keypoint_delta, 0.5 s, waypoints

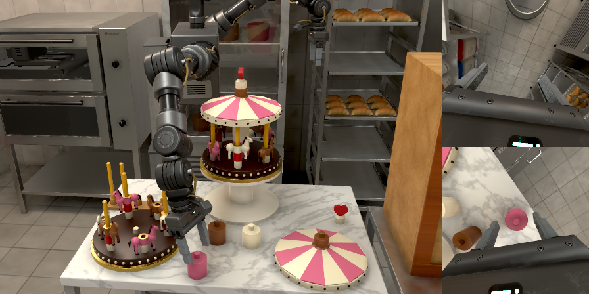R -74 681 903, 22 97 -13, -50 0 -87, 72. L 378 392 1764, 0 100 0, -1 0 100, 110. Base. Camera 755, -1 40 92, 100 2 0

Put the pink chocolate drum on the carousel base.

R499542499503498500501500501 L500500499 B500500500
